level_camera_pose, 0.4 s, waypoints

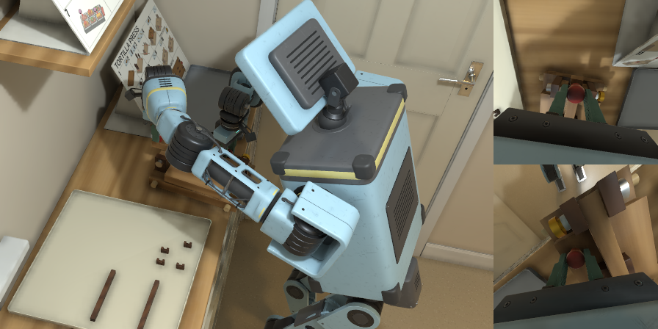R 73 1293 1333, -1 100 1, -56 0 -83, 30. L -136 1245 1346, 0 100 1, 35 -1 94, 30. Base. Camera 1380, 7 71 70, 99 -10 0
R518823583499600501444500417030 L466811587500600501535499594030 B500500500

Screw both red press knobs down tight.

R518823583499600500400499491027 L466811587500600501595500531027
